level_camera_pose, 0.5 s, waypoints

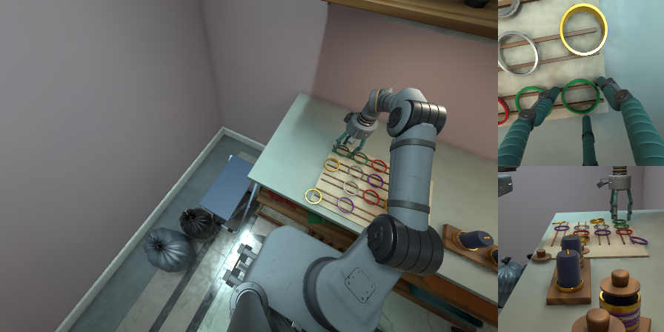R 458 756 517, 0 100 0, -100 0 -7, 76. Base. Camera 789, 0 87 49, 100 0 0
R614689379500600500400500493076 B500500500

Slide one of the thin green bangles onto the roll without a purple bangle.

R615690379500600500400500493064
